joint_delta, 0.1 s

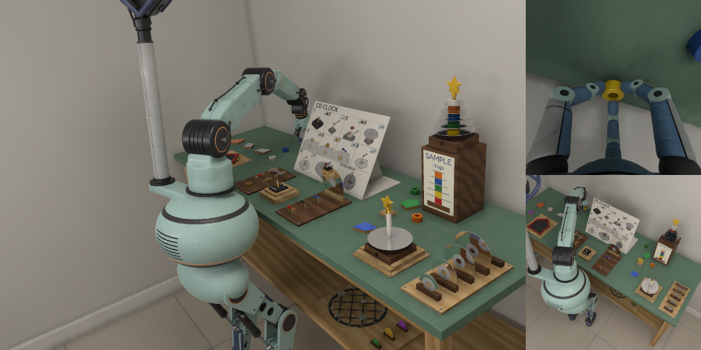R joints -16 63 51 -3 41 -58, 707 205 22, 30 8 -95, 23 96 15, 26, tips 0 -22 146, 17 10 146, -19 10 146. Torso joints 277. Base. Camera -850 -1127 742, 63 68 -39, 68 -71 -15

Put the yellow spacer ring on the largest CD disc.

R500417619482466542485t500509497i488493494m513493494 B500500500
